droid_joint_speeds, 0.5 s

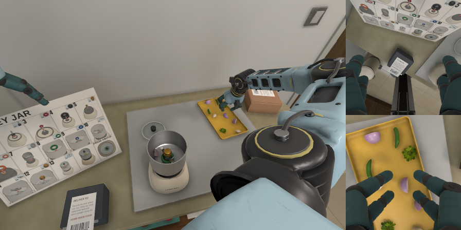R joints 64 100 -99 80 -89 39 -64, 334 -692 81, 25 -23 -94, -68 -74 0, 30, tips 18 -23 131, 19 23 131, -19 23 131, -19 -23 131. L joints 111 -12 -105 22 -64 101 -55, 577 0 381, 0 0 -100, 0 -100 0, 112, tips 19 66 131, 19 -66 131, -19 -66 131, -19 66 131. Torso joints 818. Base. Head -46 46. Camera 109 -62 658, 48 -50 -72, -72 -69 0

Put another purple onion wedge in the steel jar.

[-0.09, -0.20, -0.16, -0.27, 0.29, -0.24, -0.30, 0.74, 0.000, 0.000, 0.000, 0.000, 0.000, 0.000, 0.000, 0.000, 0.000, 0.000, 0.000, 0.000, 0.00, 0.01, 0.00, 0.02, 0.00, 0.00, 0.01, 0.00, 0.000, 0.000, 0.000, 0.000, 0.000, 0.000, 0.000, 0.000, 0.000, 0.000, 0.000, 0.000, 0.000, 0.000, 0.000, 0.000, 0.00, 0.00]
